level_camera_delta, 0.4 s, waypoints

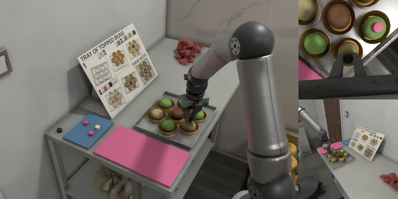R 166 790 956, -4 99 13, 94 0 34, 20. Base. Camera 863, 0 59 81, 100 0 0

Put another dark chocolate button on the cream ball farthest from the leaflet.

R499510501500500500496
